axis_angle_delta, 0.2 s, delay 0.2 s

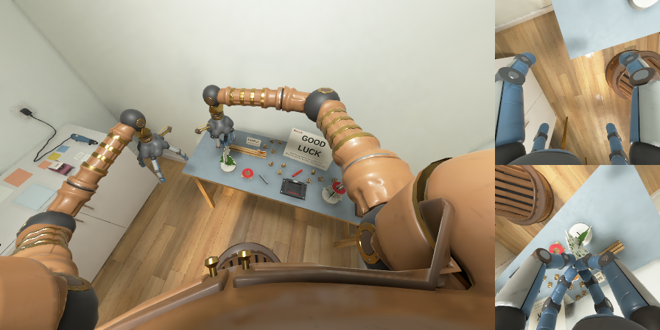R 703 1 237, -6 -4 -100, 90 -43 -4, 14, tips 0 -18 176, 7 -1 170, 0 15 175, -12 0 172. L 661 324 214, 0 0 -100, 0 -100 0, 195, tips 0 110 179, 110 0 179, 0 -110 179, -110 0 179. Camera 107 -11 936, 52 -10 -84, -19 -98 0

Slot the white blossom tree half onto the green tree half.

right position: 0.0 0.0 -1.1; gripper: 0.0; thumb: 0.0 0.7 -0.5; index: -0.4 0.0 -0.3; middle: 0.0 -1.0 -0.5; ring: 0.4 -0.1 -0.3
left position: 0.0 0.0 0.0; rotation: 0.70 -0.72 0.00 0.1
